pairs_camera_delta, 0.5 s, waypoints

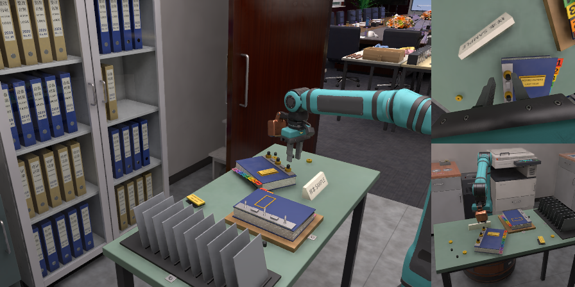R 296 52 1423, -1 93 37, -82 20 -53, 34. Base. Camera 695, 0 -93 -38

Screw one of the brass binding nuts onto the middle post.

position x=+85 y=-39 z=+139 rotation rx=+0.4 ry=+8.3 rz=+3.1 | base forward=+0 left=+0 turn_left=+0.0
